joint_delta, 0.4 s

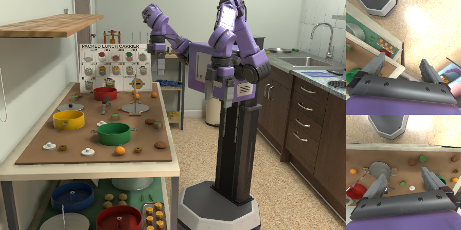R joints 139 17 68 95 105 101 -128, 422 -9 239, 0 0 -100, 31 95 0, 94. L joints 161 -18 -37 108 50 -81 -24, 425 388 206, 0 0 -100, 6 100 0, 94. Torso joints 657. Base. Camera 1207 1205 536, -55 -77 -33, -82 58 2

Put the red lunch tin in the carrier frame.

R536611432597492470806444 L554530746564382649497465 B500500500
